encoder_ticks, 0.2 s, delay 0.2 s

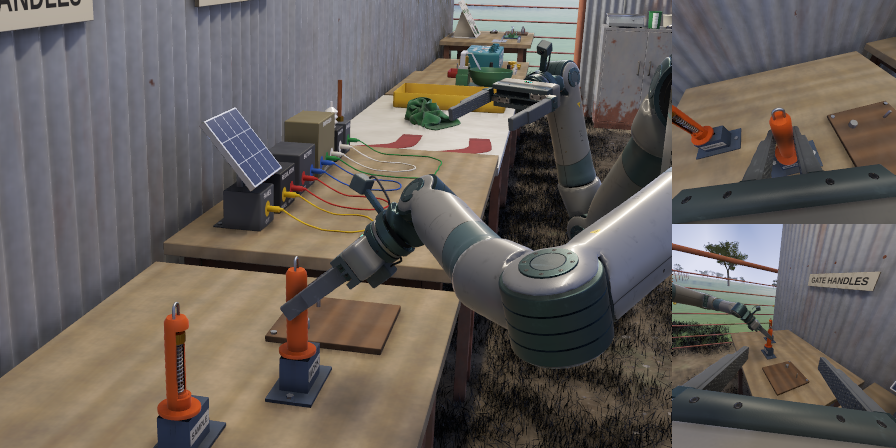R joints 12 32 41 142 -76 89 -10, 426 -278 341, 56 80 -21, 82 -58 -1, 128. L joints 64 53 -75 125 -150 70 66, 673 226 137, 74 -13 -66, -17 -99 0, 31. Torso joints 721. Base. Camera 408 1411 627, 17 -94 -29, -98 -18 2
2184,2413,2520,3669,1179,3066,1939,128,2777,2650,1190,3465,342,2843,2800,31,721,0,0,2048

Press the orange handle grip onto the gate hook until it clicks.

2182,2412,2523,3671,1181,3066,1939,128,2790,2653,1196,3470,367,2852,2791,21,722,0,0,2048
